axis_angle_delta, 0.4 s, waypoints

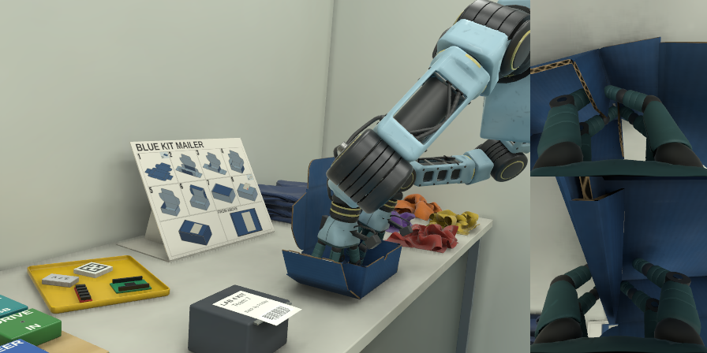R 421 -58 26, 32 10 -94, -14 99 6, 33, tips 19 -24 130, 19 26 130, -19 8 130, -19 -23 130. L 360 157 30, 13 1 -99, 11 99 3, 0, tips 17 -11 120, 19 -25 132, -19 -6 126, -19 8 127. Base. Camera -199 1068 392, 63 -76 -15, -76 -64 6

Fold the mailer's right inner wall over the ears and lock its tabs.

right position: 0.0 0.0 -0.1; rotation: -0.79 0.61 -0.08 0.6; gripper: 3.3; thumb: 0.0 0.1 0.0; index: 0.0 -0.1 0.0; middle: 0.0 -0.6 -0.2; ring: 0.0 0.2 0.0
left position: 0.0 0.0 0.0; rotation: -0.58 0.80 -0.14 0.1; thumb: 0.0 -1.2 -1.2; index: 0.0 2.0 -0.5; middle: 0.0 1.2 -0.6; ring: 0.0 -1.3 -0.7
base: 0.0 0.0 0.0
